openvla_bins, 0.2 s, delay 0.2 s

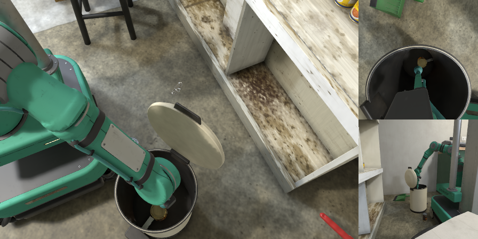R -49 270 894, 0 43 90, -72 63 -30, 40. Camera 1173, 0 -43 -90

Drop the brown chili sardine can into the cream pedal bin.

128 111 94 129 127 126 255
